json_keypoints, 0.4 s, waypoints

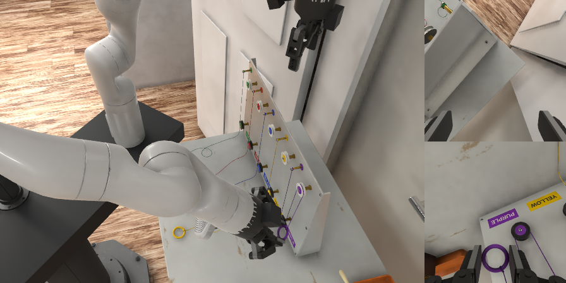R 589 211 107, 40 45 -80, -47 85 25, 30. L 471 521 286, 0 0 -100, 0 100 0, 85. Camera 668 -122 745, -37 54 -76, 83 56 0
{"right": {"points": [540.7, 157.3, 202.7, 600.2, 190.1, 100.7, 577.1, 232.4, 113.0]}, "left": {"points": [470.5, 521.0, 405.8, 470.6, 573.8, 285.8, 470.7, 468.4, 285.7]}}

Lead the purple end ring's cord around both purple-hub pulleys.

{"right": {"points": [540.3, 157.9, 202.8, 603.0, 185.3, 99.5, 574.2, 237.8, 114.3]}}
